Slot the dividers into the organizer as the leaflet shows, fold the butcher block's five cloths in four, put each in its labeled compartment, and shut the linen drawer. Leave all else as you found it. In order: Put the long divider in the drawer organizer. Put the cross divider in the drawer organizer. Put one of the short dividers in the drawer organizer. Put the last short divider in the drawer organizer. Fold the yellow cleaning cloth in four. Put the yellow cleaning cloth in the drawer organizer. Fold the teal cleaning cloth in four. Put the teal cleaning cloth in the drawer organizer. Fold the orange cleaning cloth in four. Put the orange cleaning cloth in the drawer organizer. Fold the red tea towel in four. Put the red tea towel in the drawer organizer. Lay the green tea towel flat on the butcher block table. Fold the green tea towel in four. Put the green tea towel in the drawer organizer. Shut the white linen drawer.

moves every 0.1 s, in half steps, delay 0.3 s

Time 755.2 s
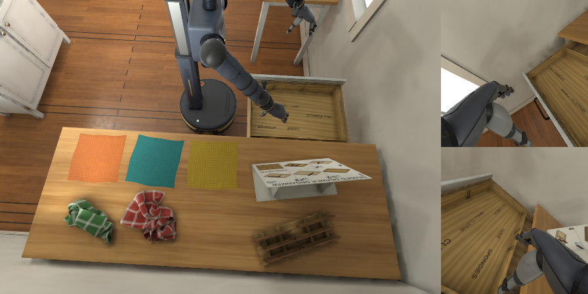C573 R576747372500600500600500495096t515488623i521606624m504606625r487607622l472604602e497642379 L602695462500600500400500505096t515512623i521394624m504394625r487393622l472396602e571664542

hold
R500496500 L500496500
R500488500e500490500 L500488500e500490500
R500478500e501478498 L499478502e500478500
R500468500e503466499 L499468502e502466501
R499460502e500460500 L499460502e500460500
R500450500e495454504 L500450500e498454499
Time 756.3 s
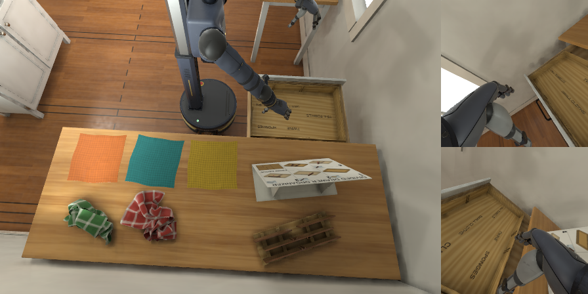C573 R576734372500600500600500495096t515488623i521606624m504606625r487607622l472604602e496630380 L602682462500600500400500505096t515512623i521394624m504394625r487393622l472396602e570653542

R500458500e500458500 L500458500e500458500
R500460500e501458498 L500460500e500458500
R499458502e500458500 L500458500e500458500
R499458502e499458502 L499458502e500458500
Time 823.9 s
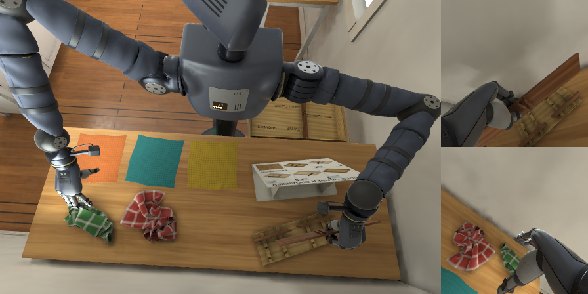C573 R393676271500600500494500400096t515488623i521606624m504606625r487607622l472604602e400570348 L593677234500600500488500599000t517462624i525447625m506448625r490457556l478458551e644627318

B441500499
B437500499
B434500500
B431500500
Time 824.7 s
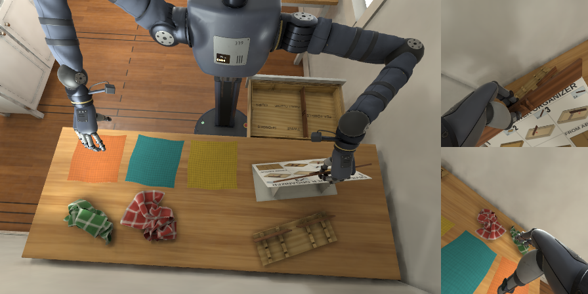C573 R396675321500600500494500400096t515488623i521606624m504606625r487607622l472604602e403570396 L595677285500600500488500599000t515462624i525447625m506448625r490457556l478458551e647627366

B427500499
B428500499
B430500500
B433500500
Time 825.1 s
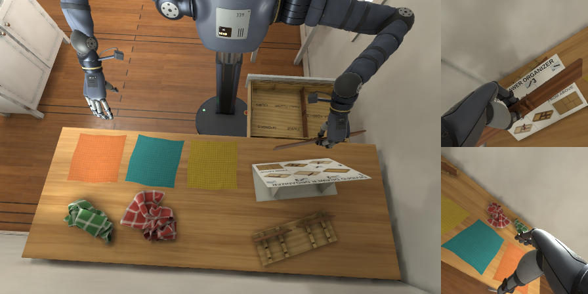C573 R398675353500600500494500400096t515488623i521606624m504606625r487607622l472604602e405570428 L597677316500600500488500599000t515462624i525447625m506448625r490457556l478458551e649627397

B436500500
B440500499
B445500499
B450500500
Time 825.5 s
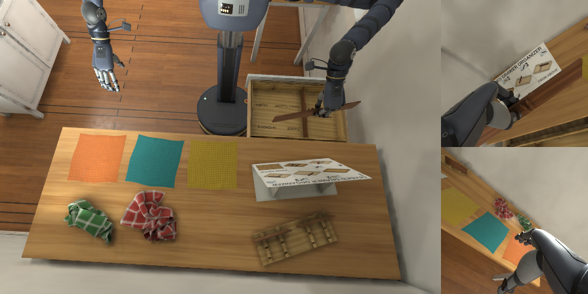C573 R400675383500600500494500400096t515488623i521606624m504606625r487607622l472604602e407570458 L599676346500600500488500599000t515462624i525447625m506448625r490457556l478458551e651627427

B455500500
B461500500
B468500500
B475500500
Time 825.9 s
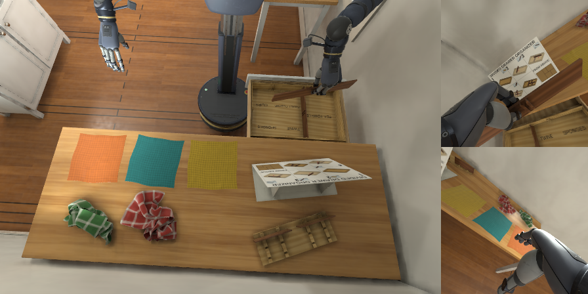C573 R401675409500600500493500400096t515488623i521606624m504606625r487607622l472604602e409570487 L601676371500600500488500599000t515462624i525447625m506448625r490457556l478458551e652627456

B481500500
B488500500
hold
hold
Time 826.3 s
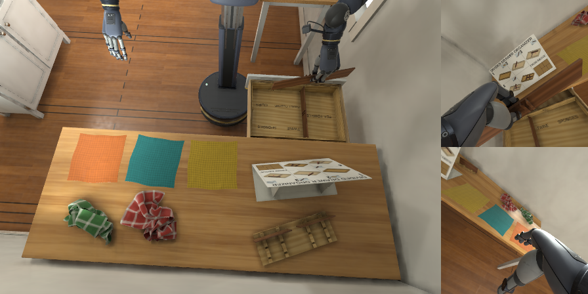C573 R402675420500600500493500400096t515488623i521606624m504606625r487607622l472604602e410570498 L601676383500600500488500599000t515462624i525447625m506448625r490457556l478458551e653627467

Lt504464481i494519490
L499500497
hold
hold
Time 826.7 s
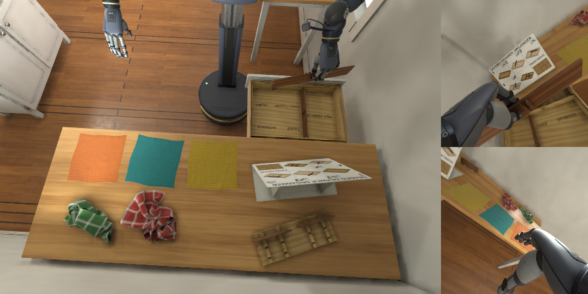C573 R402676421500600500493500400096t515488623i521606624m504606625r487607622l472604602e410570499 L601677383500600500488500599000t515462624i525447625m506448625r490457556l478458551e653627468

hold
hold
hold
L498512503500502500500
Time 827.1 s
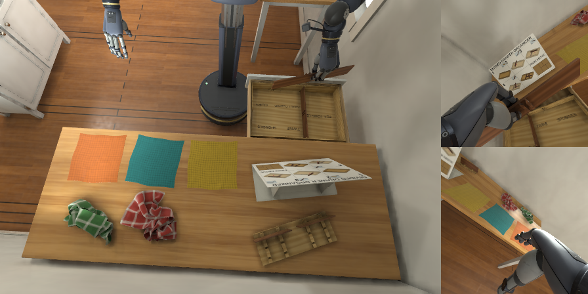C573 R402675421500600500493500400096t515488623i521606624m504606625r487607622l472604602e410570499 L601676384500600500488500599000t515462624i523446625m506448625r490457556l478458551e653627468

L499526509500504500500
L497542515497506501500
L496552517497508501500
L495566521497510501500
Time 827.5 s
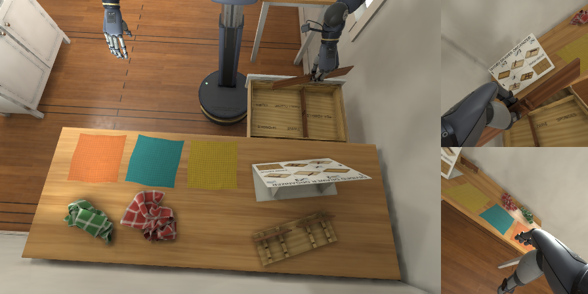C573 R402676421500600500493500400096t515488623i521606624m504606625r487607622l472604602e410570499 L601678384500600500489500599000t515462624i523446625m506448625r490457556l478458551e653627468

L496576524496512502500
L493578524496514502500
L494578523494512501500
L493578524494512501500
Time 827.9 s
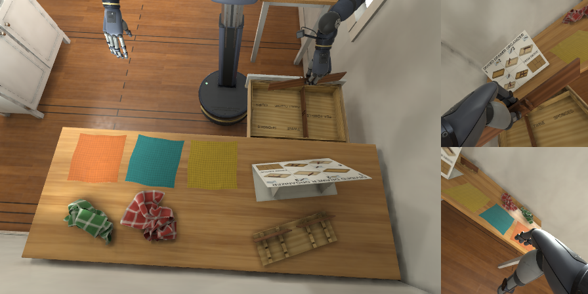C573 R402675421500600500493500400096t515488623i521606624m504606625r487607622l472604602e410570499 L600693388499600498497502600000t515462624i523446625m506448625r490457556l478458551e655631472

L495578525497512501500
L496578524497512501500
L495580521497512501500
L495580521497510501500e496514485
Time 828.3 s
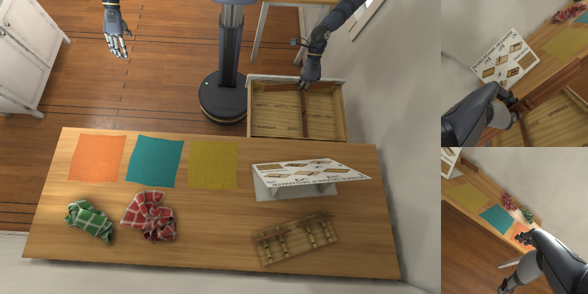C573 R402675421500600500493500400096t515488623i521606624m504606625r487607622l472604602e410570499 L599708392498600495505505600000t515462624i523446625m506448625r490457556l478458551e655634474

L495578521497510501500e491514477
L497578519497508501500
L498580518497506501500
L499580516497504501500
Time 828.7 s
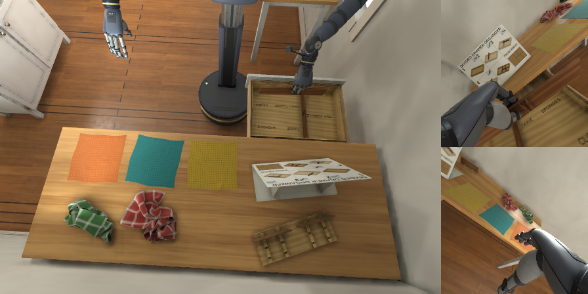C573 R402675421500600500493500400096t515488623i521606624m504606625r487607622l472604602e410570499 L598725397498600494513507599000t515462624i523446625m506448625r490457556l478458551e655637472

L498580513499504502500
L498580513
L499578512
L501568510e482540481
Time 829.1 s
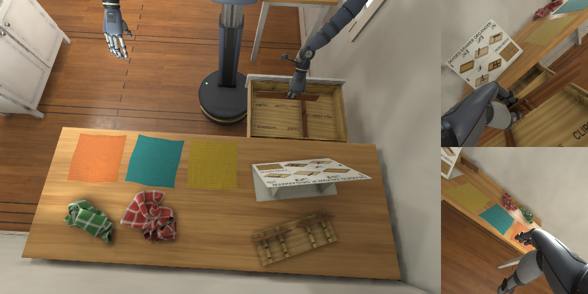C573 R402675421500600500493500400096t515488623i521606624m504606625r487607622l472604602e410570499 L598742400497600492518508598000t515462624i523446625m506448625r490457556l478458551e652643467

L500554507498500499500
L499538504
L499530504
L501522503
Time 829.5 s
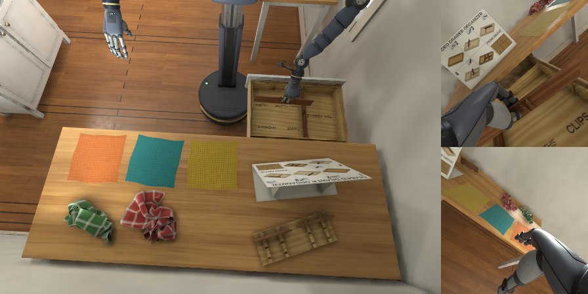C573 R402675421500600500493500400096t515488623i521606624m504606625r487607622l472604602e410570499 L597758403496600492519508598000t515462624i523446625m506448625r490457556l478458551e649652463

L502518501
hold
L499502502
hold
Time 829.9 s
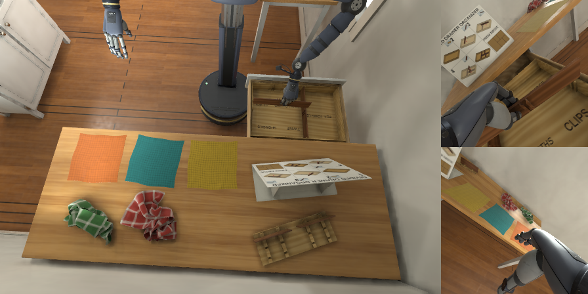C573 R402675421500600500493500400096t515488623i521606624m504606625r487607622l472604602e410570499 L598764403497600492519509598000t515462624i523446625m506448625r490457556l478458551e647657461

hold
L501504498
L503508495502498501500
L504512493502496501500
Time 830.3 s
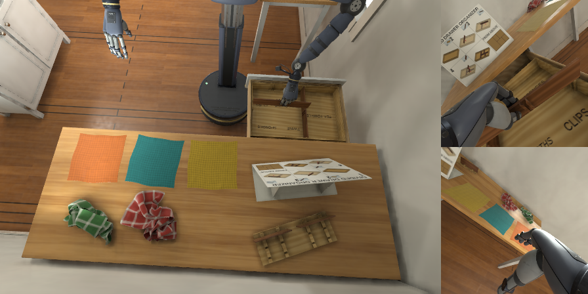C573 R402675421500600500493500400096t515488623i521606624m504606625r487607622l472604602e410570499 L597765403497600492519509598000t515462624i523446625m506448625r490457556l478458551e646658461

L504514493502494501500
L505514496502496501500
L503512495501496503500
L502510497
